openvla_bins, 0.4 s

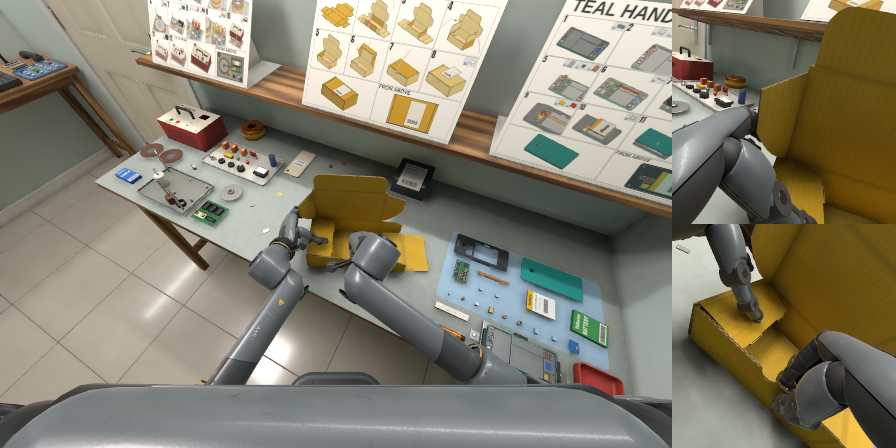R 56 101 692, 1 63 78, -7 -78 63, 0, tips 17 38 123, 24 52 124, 6 50 122, -13 48 119. L -60 3 728, 65 0 76, 45 81 -39, 95, tips 19 9 122, 28 -99 125, 6 -107 125, -18 -107 121. Base. Head 0 54. Camera 1470, 0 -58 -81

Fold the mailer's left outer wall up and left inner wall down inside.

128 128 128 128 128 128 0 128 128 128 128 128 128 128 128 128 128 128 128 118 134 131 105 96 93 248 128 127 129 128 128 128 128 128 128 128 128 128 128 128 128 128 128
